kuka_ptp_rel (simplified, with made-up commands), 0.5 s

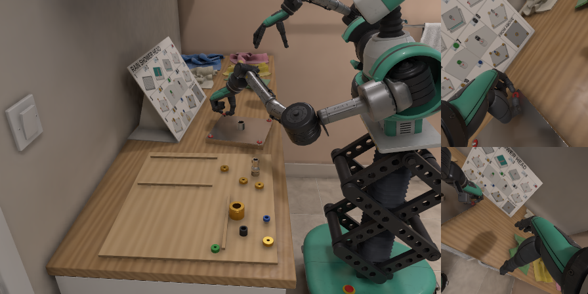R joints 75 99 -35 131 -88 80 -143, 400 -328 239, 0 0 -100, 100 0 0, 96, tips 15 -12 123, 21 106 124, 4 106 125, -13 107 122, -28 104 102. L joints 73 5 -66 78 38 -72 36, 576 -124 25, 0 -1 -100, -88 48 0, 5, tips 18 -32 107, 18 -60 108, 7 -45 64, -10 -42 58, -22 -41 53. Torso joints 212. Base. Camera 446 1185 625, 10 -87 -49, -100 -10 -3

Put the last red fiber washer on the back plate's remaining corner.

R: PTP_REL {A1 -0.03, A2 -0.05, A3 -0.01, A4 -0.05, A5 -0.04, A6 0.01, A7 -0.01}
L: PTP_REL {A1 -0.92, A2 -0.07, A3 -0.50, A4 -0.73, A5 -0.70, A6 1.27, A7 -0.04}
L: GRIP(0.0)
